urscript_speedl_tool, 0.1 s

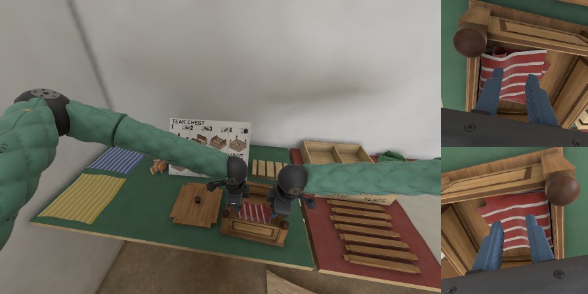R 196 602 410, -7 98 18, -21 16 -97, 28. L 67 600 436, 13 98 13, 22 -16 96, 28. Camera 723, 0 60 80, 100 0 0

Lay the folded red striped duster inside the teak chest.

speedl(in_tool([0.006, -0.031, -0.137, -0.37, -0.01, 0.04]), a=5) # right
rq_move(191) # right
speedl(in_tool([0.002, 0.033, -0.138, 0.36, 0.01, -0.04]), a=5) # left
rq_move(189) # left
